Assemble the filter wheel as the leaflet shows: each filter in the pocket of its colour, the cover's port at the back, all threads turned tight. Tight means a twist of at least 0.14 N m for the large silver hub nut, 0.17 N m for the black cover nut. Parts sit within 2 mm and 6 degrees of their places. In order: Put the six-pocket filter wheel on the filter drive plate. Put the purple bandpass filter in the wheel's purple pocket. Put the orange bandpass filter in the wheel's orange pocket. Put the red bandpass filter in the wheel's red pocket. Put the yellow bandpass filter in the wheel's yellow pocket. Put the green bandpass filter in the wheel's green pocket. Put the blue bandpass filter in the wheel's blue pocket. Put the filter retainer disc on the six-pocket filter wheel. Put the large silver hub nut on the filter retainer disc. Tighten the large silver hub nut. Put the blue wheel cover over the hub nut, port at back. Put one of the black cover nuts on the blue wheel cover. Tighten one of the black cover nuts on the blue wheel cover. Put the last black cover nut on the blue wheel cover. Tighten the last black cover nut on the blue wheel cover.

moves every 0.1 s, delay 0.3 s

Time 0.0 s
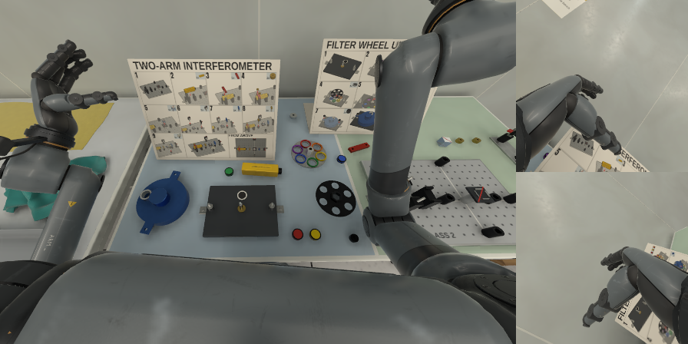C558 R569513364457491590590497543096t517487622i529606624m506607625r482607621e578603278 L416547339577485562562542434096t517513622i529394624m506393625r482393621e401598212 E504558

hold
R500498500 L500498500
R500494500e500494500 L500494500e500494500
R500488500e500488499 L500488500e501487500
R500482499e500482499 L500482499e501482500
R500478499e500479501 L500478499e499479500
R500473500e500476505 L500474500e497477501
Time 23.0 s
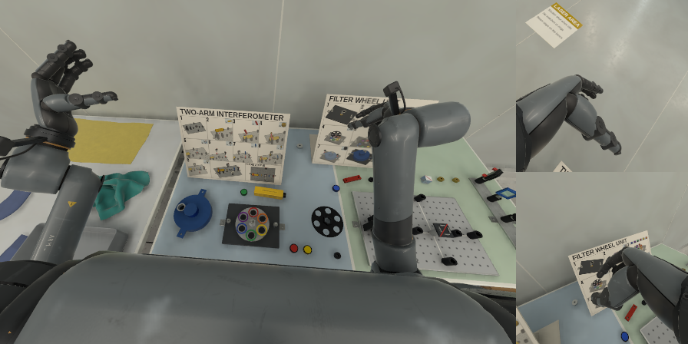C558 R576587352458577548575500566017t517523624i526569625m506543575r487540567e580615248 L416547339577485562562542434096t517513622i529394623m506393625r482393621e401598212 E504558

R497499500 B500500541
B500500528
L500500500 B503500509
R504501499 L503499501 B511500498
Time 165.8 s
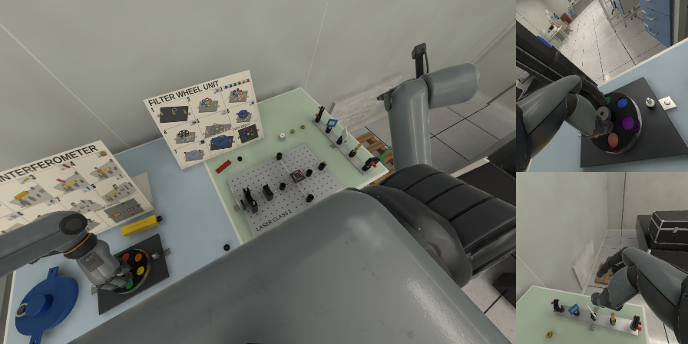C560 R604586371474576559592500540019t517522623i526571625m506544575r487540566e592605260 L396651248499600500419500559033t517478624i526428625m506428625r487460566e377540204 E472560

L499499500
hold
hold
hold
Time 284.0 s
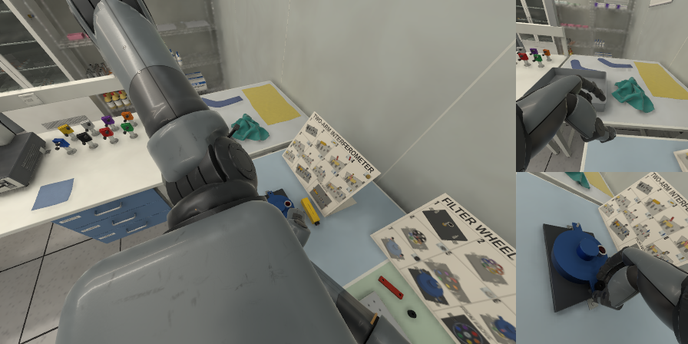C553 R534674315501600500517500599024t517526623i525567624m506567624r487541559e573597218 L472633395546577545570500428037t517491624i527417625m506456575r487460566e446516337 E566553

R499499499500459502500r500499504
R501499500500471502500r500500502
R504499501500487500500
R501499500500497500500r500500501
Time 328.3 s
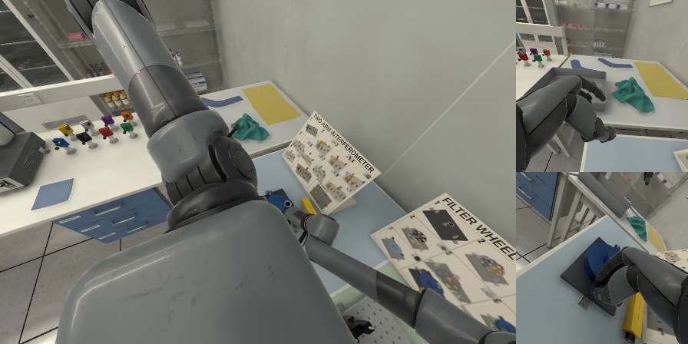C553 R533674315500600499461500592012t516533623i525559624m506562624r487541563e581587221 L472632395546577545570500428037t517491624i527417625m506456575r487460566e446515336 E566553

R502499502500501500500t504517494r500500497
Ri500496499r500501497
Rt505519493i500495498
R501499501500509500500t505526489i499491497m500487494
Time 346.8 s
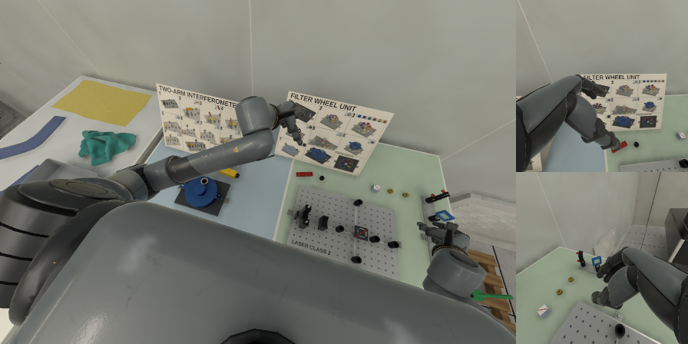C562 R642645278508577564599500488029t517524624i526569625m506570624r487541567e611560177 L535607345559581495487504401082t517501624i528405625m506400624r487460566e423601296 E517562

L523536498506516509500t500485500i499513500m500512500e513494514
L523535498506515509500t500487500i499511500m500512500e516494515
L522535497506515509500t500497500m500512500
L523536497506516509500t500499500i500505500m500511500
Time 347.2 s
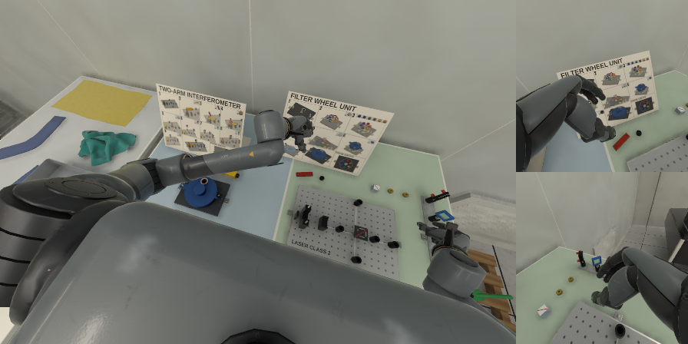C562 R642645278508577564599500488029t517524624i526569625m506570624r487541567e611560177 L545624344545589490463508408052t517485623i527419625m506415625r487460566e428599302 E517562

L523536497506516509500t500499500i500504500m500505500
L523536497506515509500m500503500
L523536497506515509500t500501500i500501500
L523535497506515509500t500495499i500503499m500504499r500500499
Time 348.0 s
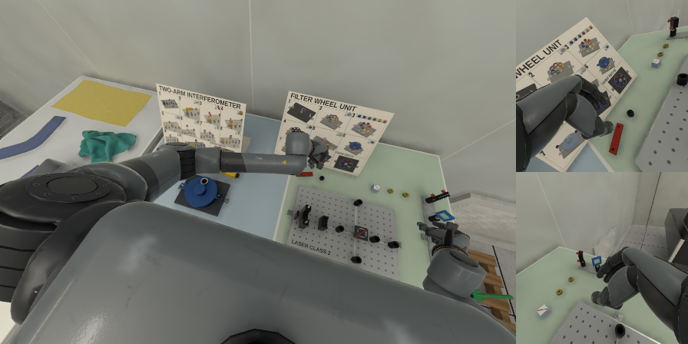C562 R642645278508577564599500488029t517524624i526569625m506570624r487541567e611560177 L564656342514599493423506436030t517477623i526430624m506430624r487460566e451595311 E517562

L516529498504510506500
L509523499503506503500t500501500m500499501
L503513499
L500504499
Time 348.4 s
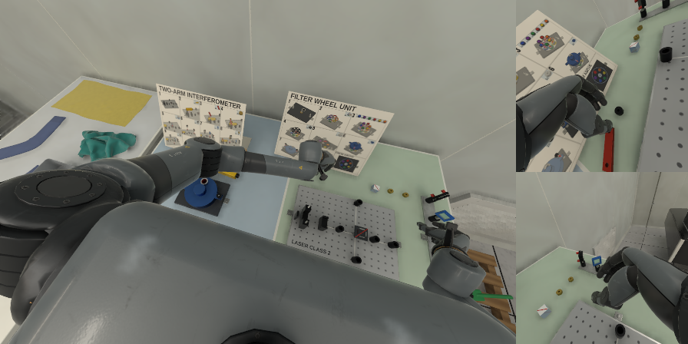C562 R642645278508577564599500488029t517524624i526569625m506570624r487541567e611560177 L572671341501600499412500453031t517477624i526429624m506430624r487460567e467593310 E517562

hold
hold
L505505497
L509511495
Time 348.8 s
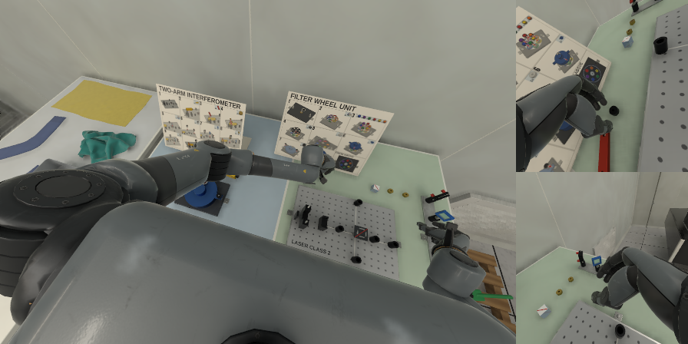C562 R642645278508577564599500488029t517524624i526569625m506570624r487541567e611560177 L573675341500600500411500455032t517477624i526429624m506429625r487460567e470594309 E517562

L509513494
L506512496
L503511498
L501509499
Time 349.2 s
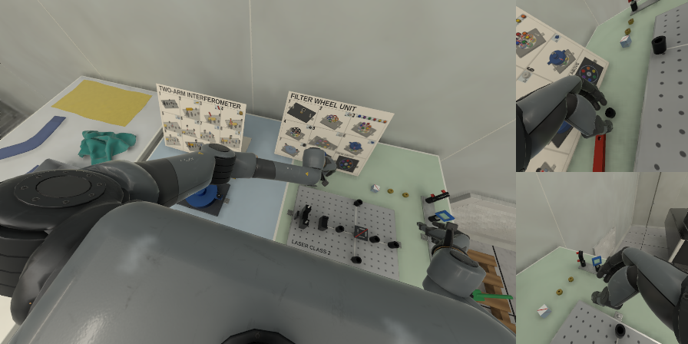C562 R642645278508577564599500488029t517524624i526569625m506570624r487541567e611560177 L576678339500600500411500455032t517477624i526429624m506429625r487460567e475595306 E517562

L500505500
hold
hold
hold
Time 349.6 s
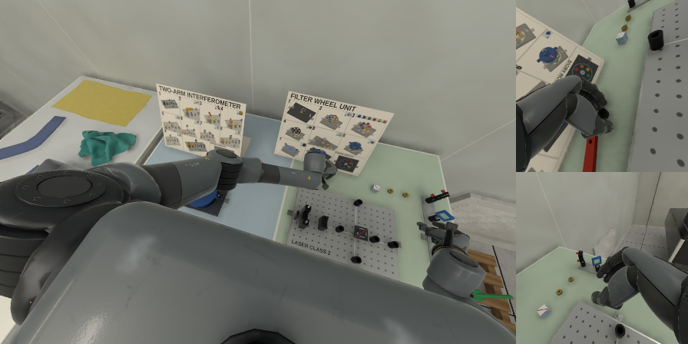C562 R642645278508577564599500488029t517524624i526569625m506570624r487541567e611560177 L577682339500600500411500455032t517478624i526429624m506429625r487460567e478596303 E517562

Lt500495500i500503501m500506500
hold
L500501501500500500500i500504500m500506500
Lt500495500i499507500m500506500
Lt500496500m500506500
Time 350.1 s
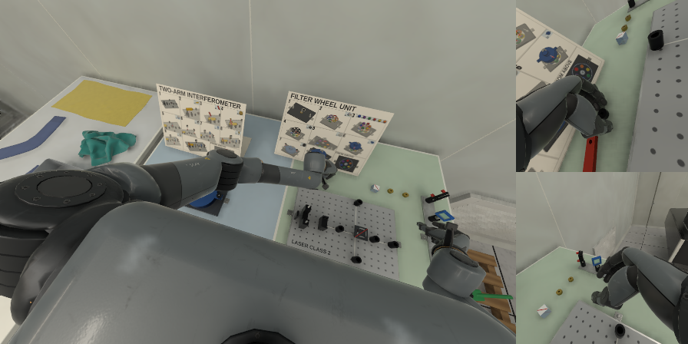C562 R642645278508577564599500488029t517524624i526569625m506570624r487541567e611560177 L577682339500600500411500455027t517476624i526431625m506433625r487460567e478596303 E517562

Lt500495500i499506500m500506500
Lt500494500i499507500m500506500
Lt500499499i499507499m500501499
Li499507499
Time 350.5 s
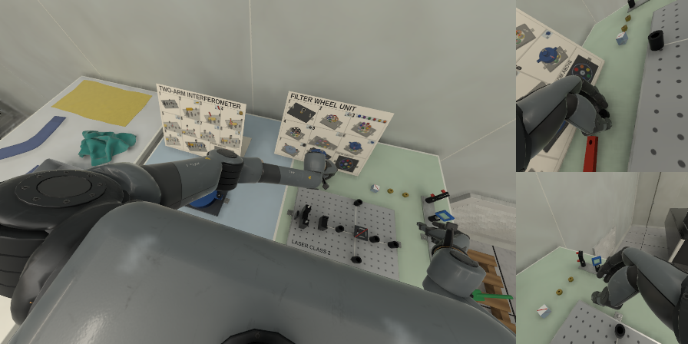C562 R642645278508577564599500488029t517524624i526569625m506570624r487541567e611560177 L577682339500600500410500456017t517472624i525437625m506439625r487460567e478595303 E517562

Lt500494498i500503499m500504498
Lt501487498i500504499m500507498r500500498
Lt502481495i500506497m500509497r500500497
Lt502480494i499507497m500509496
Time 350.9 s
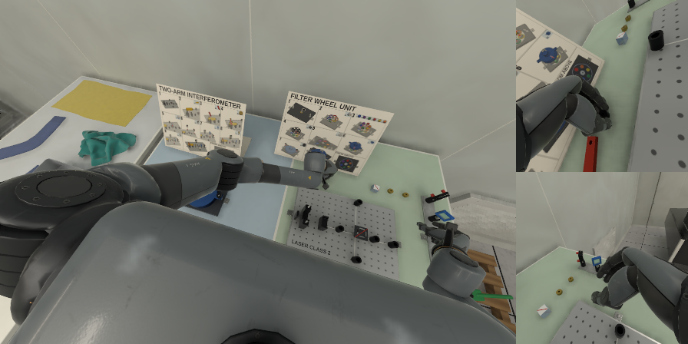C562 R642645278508577564599500488029t517524624i526569625m506570624r487541567e611560177 L577682339500600500410500456015t517473624i524443625m506440625r487460567e478595303 E517562

L499499500t502481494i499508497m500510496r500500497
L500491500t502482495r500500497
L500479501r500500497
L493467502500498500500t501485496i499507498m500509496r500500497e478493519
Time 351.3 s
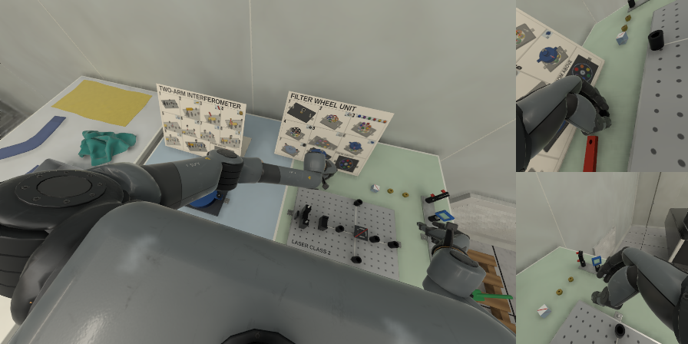C562 R642645278508577564599500488029t517524624i526569625m506570624r487541567e611560177 L577682339500600500410500455012t517470624i524442625m506441625r487460564e478595303 E517562

L481460503500494500500t501487497i500506498m500508497r500500497e465494521
L466465504500489500500t501485496i499507498m500509496e456499515
L454480506500485500500t501483495r500499498e451506505
L446492508500482500500t502482494i499508497m500510495r500499498e450509497
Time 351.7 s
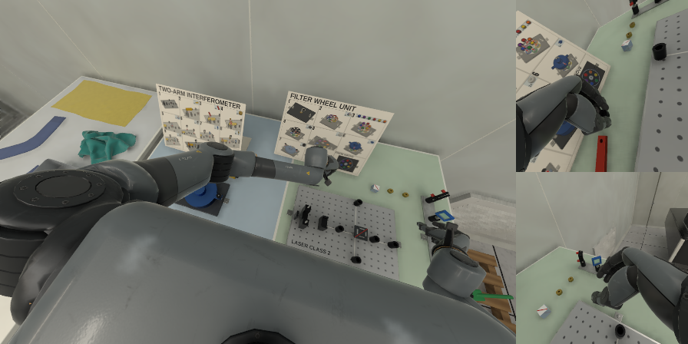C562 R642645278508577564599500488029t517524624i526569625m506570624r487541567e611560177 L573669339500600500412500452013t517470624i524442625m506441625r487460560e467593310 E517562

L444499508499481500500e452509492
L444500507499481500500t502482495r500499499e455507489
L444501507500481501500
L444501507500481501500
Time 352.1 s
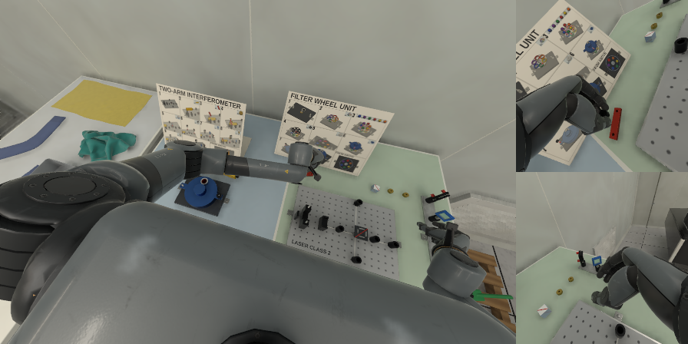C562 R642645278508577564599500488029t517524624i526569625m506570624r487541567e611560177 L552663342501600500427501431012t517470624i524442625m506441625r487459557e446597310 E517562

L443501508500481501500
L444500508500481501500e463497485
L444501507500481500500e464495485
L444501507500481500500e466494483
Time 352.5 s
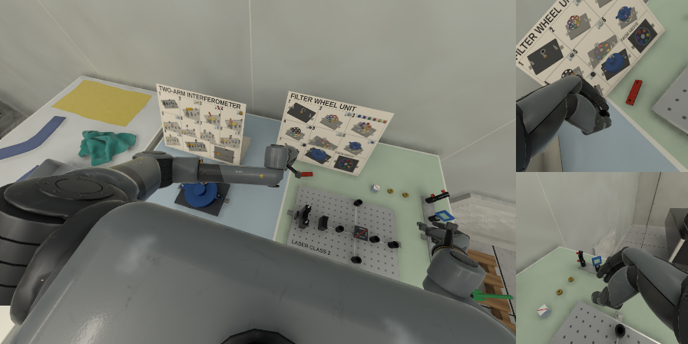C562 R642645278508577564599500488029t517524624i526569625m506570624r487541567e611560177 L527663345500600500450500414012t517470624i524443625m506441625r487458557e428599303 E517562

L443501507499481501500
L444500508500482501500
L444500507500482501500
L444500507500481500500e473487485
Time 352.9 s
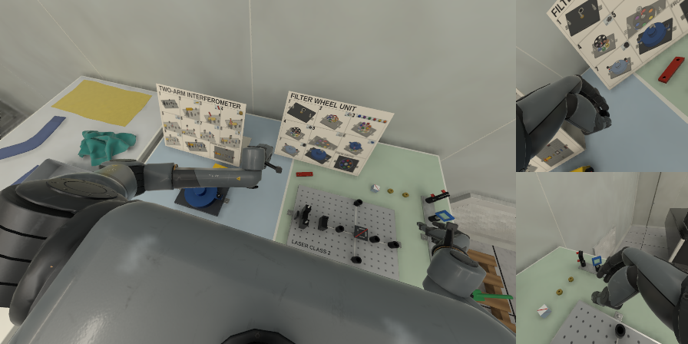C562 R642645278508577564599500488029t517524624i526569625m506570624r487541567e611560177 L503663349501600500476500403012t517470624i524443625m506441625r487458557e413596295 E517562

L444500508500481500500
L445499507500481501500t501484496i499506498m500509497r500499499
L446500503500481501500t501486496m500508497
L446500497500481500500t501484496e479484483
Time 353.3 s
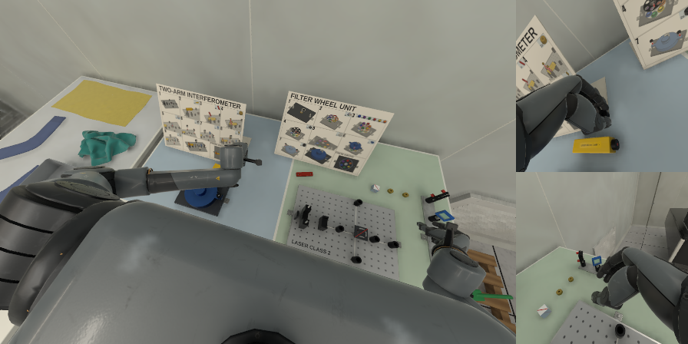C562 R642645278508577564599500488029t517524624i526569625m506570624r487541567e611560177 L479662352501600500504500400012t517470624i524443625m506441625r487458557e401590288 E517562

L447500491500481500500t502482495i499507498m500510496e479481483
L450499484500481501500t501484496m500509496
L452499477500481501500t502483495i499508497m500510495
L454500472500481500500t502482495
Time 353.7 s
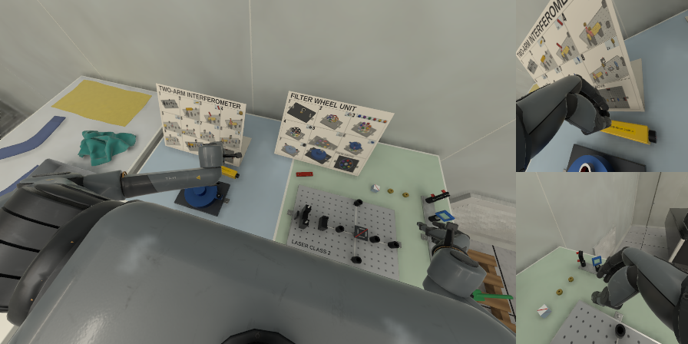C562 R642645278508577564599500488029t517524624i526569625m506570624r487541567e611560177 L455662351501600500533500406012t517470624i524442625m506440626r486457556e391583280 E517562

L455500469500481500500t502482494
L455500467500482501500e485475480
L456500468500482501500e486472483
L463504473500485501500
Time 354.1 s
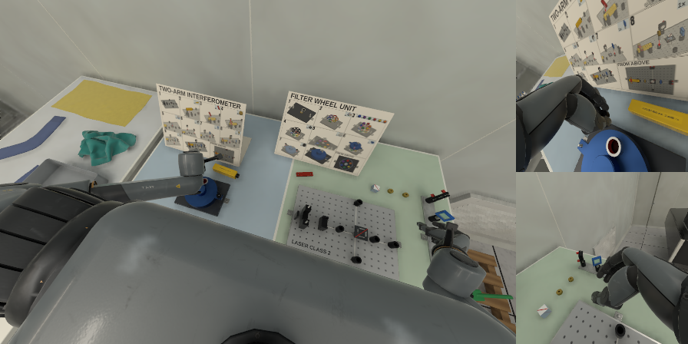C562 R642645278508577564599500488029t517524624i526569625m506570624r487541567e611560177 L434662339501600500559500419012t517470624i524442625m506441625r486457556e383575269 E517562

L477511483500490500500
L488512492499495500500t501484495i499507497m500509496
L496506497499498501500t501487497i500506498m500508497
hold
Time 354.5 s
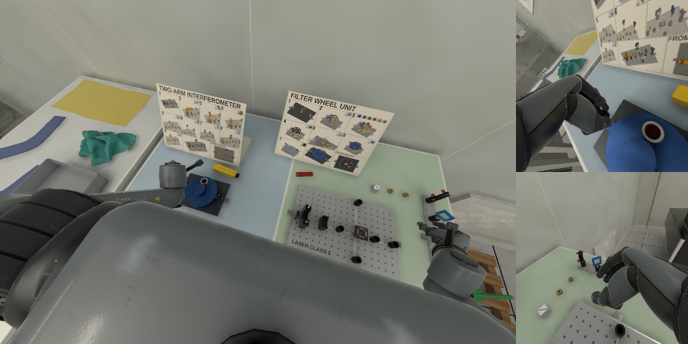C562 R642644278508577564599500488029t517524624i526569625m506570624r487541567e612559177 L419664328501600501575500434012t517470624i524442625m506441625r486457556e379567263 E517562

hold
Lt501486496
L500503499
L499507499
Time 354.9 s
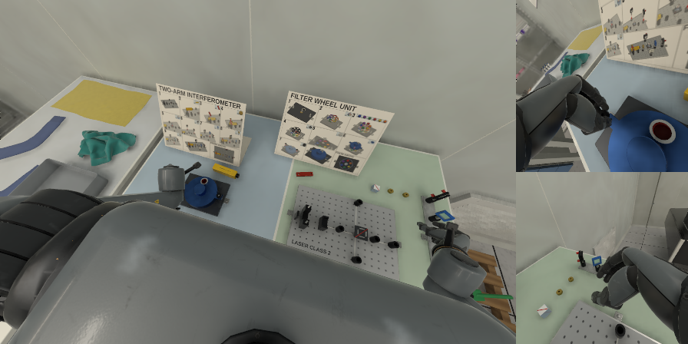C562 R642644278508577564599500488029t517524624i526569625m506570624r487541567e611559177 L418665327500600500576500435013t517471624i524442625m506441626r486457556e380568262 E517562

L499509499
L499508499
L500507500
L500506500
L500504500
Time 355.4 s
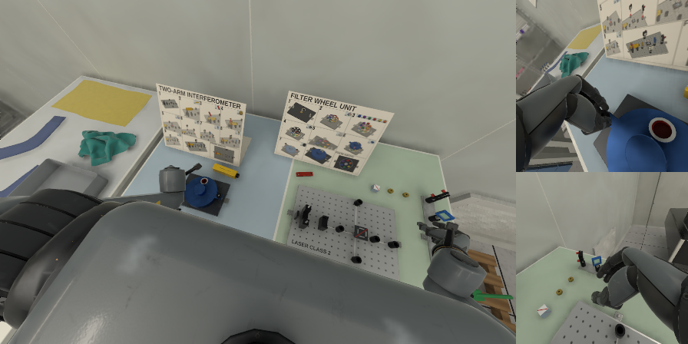C562 R642644278508577564599500488029t517524624i526569625m506570624r487541567e611559177 L418668327500600500576500435013t517470624i524442625m506441626r486457556e380570261 E517562

hold
hold
L500500501500523500500t501490497i500504498m500506497
L501500501501547500500t500497499i500501499m500502499e489457507
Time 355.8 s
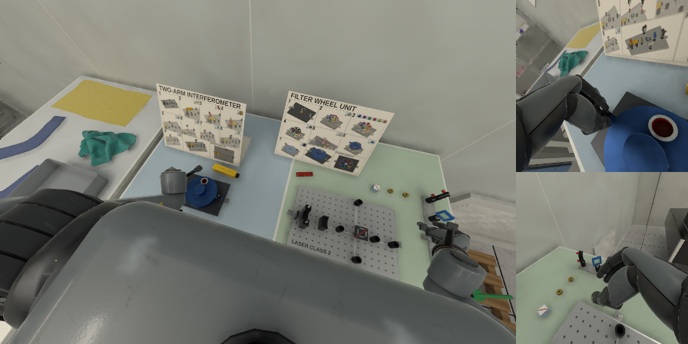C562 R642644278508577564599500488029t517524624i526569625m506570624r487541567e612559177 L417670327500600500576500435013t517470624i524442625m506440626r486457556e381571261 E517562

L501500500501555500500t501500500i500499500m500499500
L501500499500554500500t500499500
L500500498499546500500
L500500498499538500500
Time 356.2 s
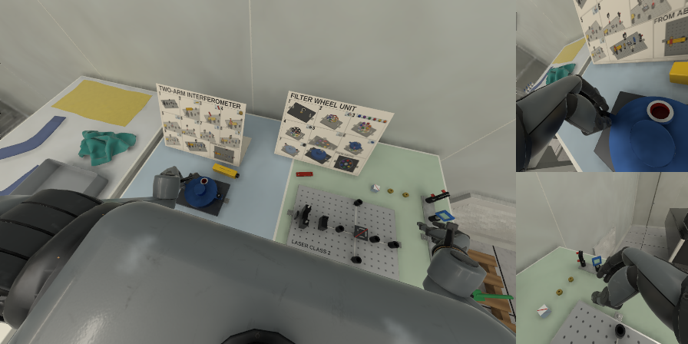C562 R642645278508577564599500488029t517524624i526569625m506570624r487541567e611560177 L418671327499600501541501409014t517472624i524442624m506441625r486457556e377559264 E517562

L501500499500533499500
L499501499499530500500
L495501499499526501500t499497499e508544444
L493500499500525501500t498497499e513543456
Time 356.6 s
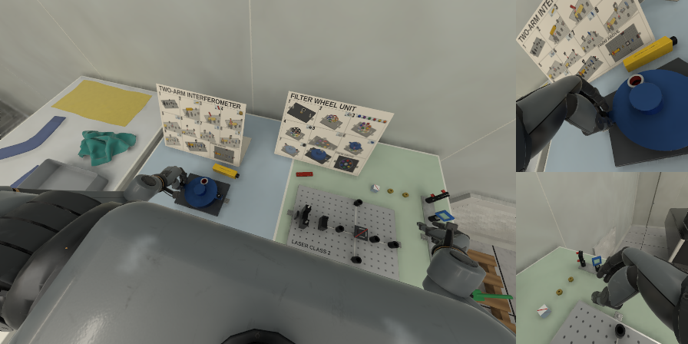C562 R642645278508577564599500488029t517524624i526569625m506570624r487541567e611560177 L419670326500600501476501403016t518473624i525442624m506439626r486457556e377554259 E517562

L497500499500533500500t499497499e513535479
L499501500499545500500
L499501500499552500500t499498500
L498500501500555500500t500496499m500504498r500503511
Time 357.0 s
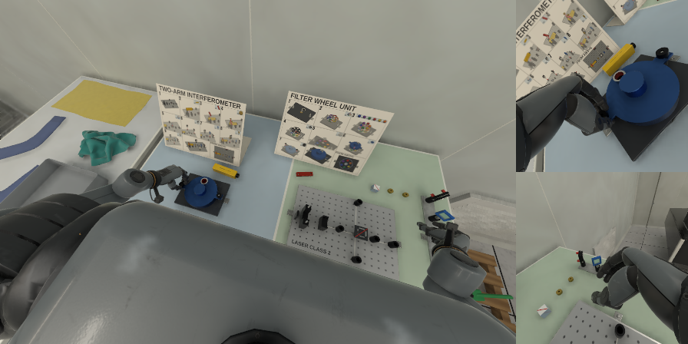C562 R642644278508577564599500488029t517524624i526569625m506570624r487541567e612559177 L418670326500600500438500421015t517471624i525440625m506439626r486457556e381571243 E517562

L498500501500541500500t501492498i500503499m500506497r500503509
L499499501499518500500t501490497i500505498m500506497r500501504
L500499500m500505498r500500497
Lt500490497i500506498m500506498r500500497
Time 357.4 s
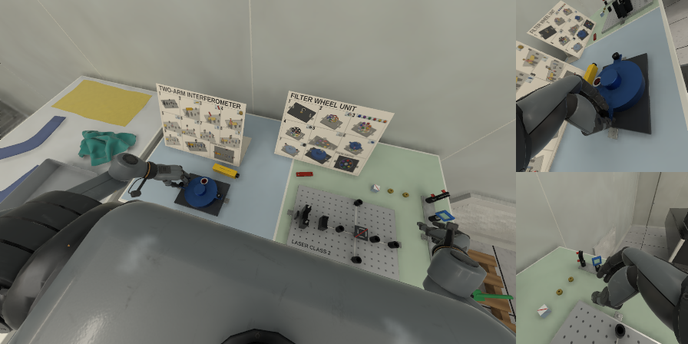C562 R642644278508577564599500488029t517524624i526569625m506570624r487541567e612559177 L418671325500600501401501486015t517471624i525441625m506439625r487459561e382576254 E517562

Lt500491498i500505499m500505498r500500497
L500499500500514501500r500500497
L499499499500536501500e505504528
L499500499500549500500r500499498
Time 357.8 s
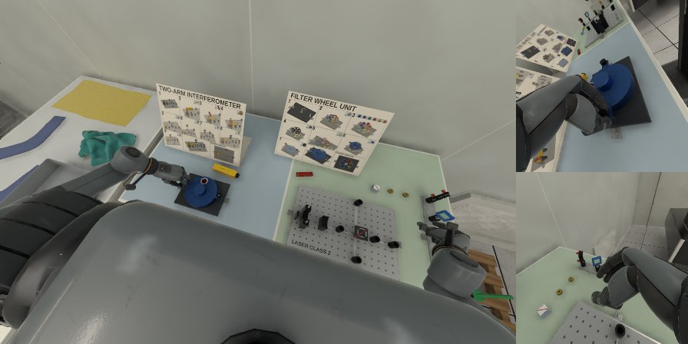C562 R642644278508577564599500488029t517524624i526569625m506570624r487541567e611559177 L417671325500600500400500494013t517470623i525441624m506440625r487460561e382576256 E517562

L498500500500552500500
L498499500500554501500t500491498i500504499m500504499r500499499
L499499500499553501500r500499499
L499499501499553501500t500492498r500499499
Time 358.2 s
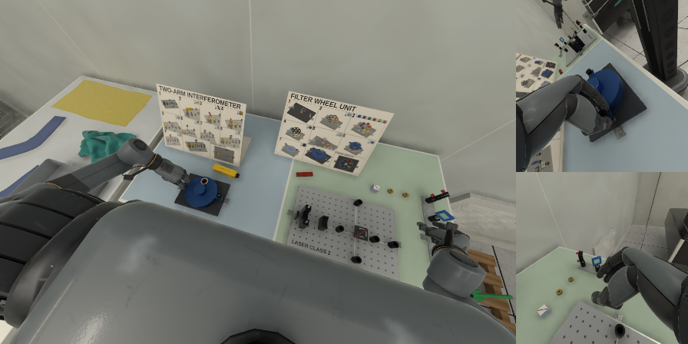C562 R642645278508577564599500488029t517524624i526569625m506570624r487541567e612560177 L417671325501600501412500547013t517471624i525442625m506440625r487459558e385578270 E517562

L499500501500553501500i500503499m500503499
L499500501500554501500t500494499i500502499r500500501
L499500501500553501500t499495499m500502499r500500502
L500500502500552501500r500501503e503494511
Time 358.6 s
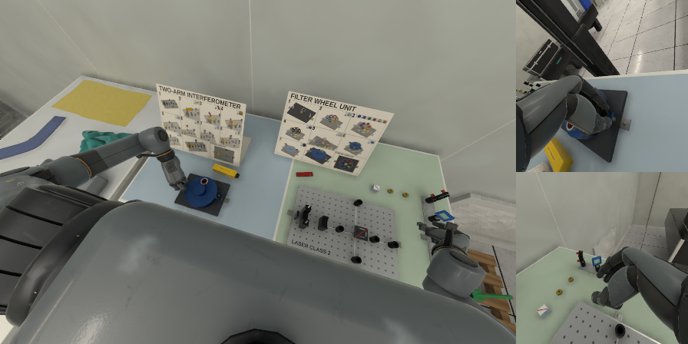C562 R642645278508577564599500488029t517524624i526569625m506570624r487541567e612560177 L416671325501600500472500596013t517471624i525442625m506440625r487458557e390577284 E517562

L500500502501553501500t499495499r500501503
L500500501501553501500
L501499501500553501500t500495499r500500502
L501500501500553501500
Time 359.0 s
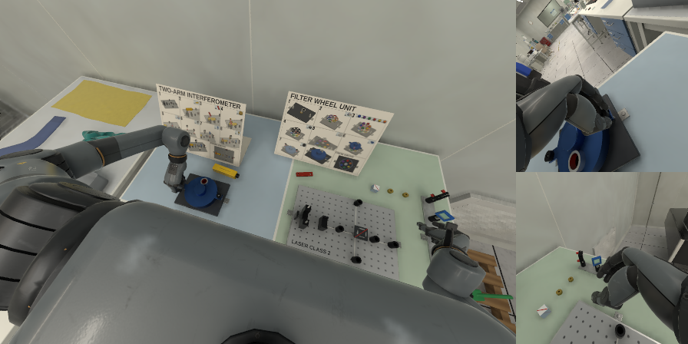C562 R642645278508577564599500488029t517524624i526569625m506570624r487541567e611560177 L416671326500600500550500587014t516471624i525441625m506439625r487458559e391573289 E517562

L501500501500552501500
L501499500500538500500
L501499499500517500500
L500500499
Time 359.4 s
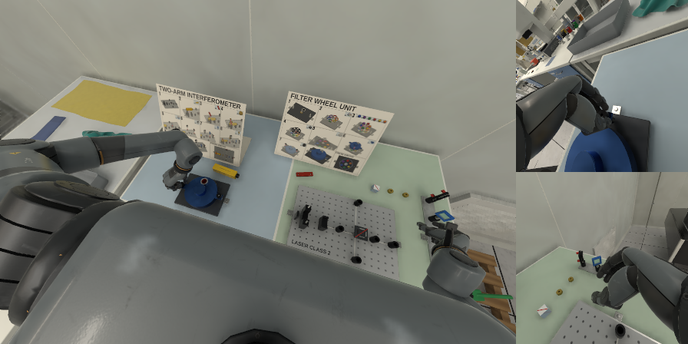C562 R642645278508577564599500488029t517524624i526569625m506570624r487541567e611560177 L416671326500600500597500524014t516471624i525442625m506440625r487459562e388566290 E517562

hold
hold
hold
hold
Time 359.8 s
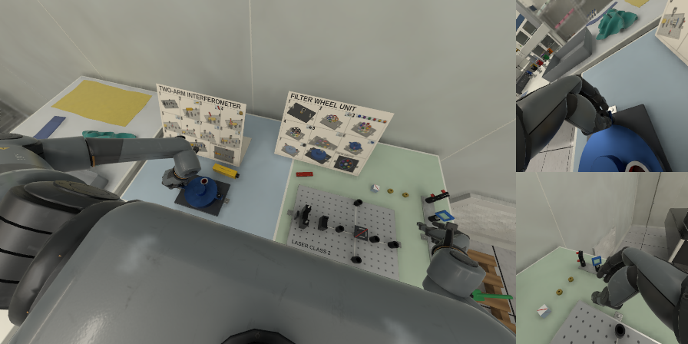C562 R642645278508577564599500488029t517524624i526569625m506570624r487541567e612560177 L416671326500600500600500499014t517471624i525442625m506440625r487459562e388564290 E517562

L499500498
hold
hold
L500499498500515500500
L500499498500529500500
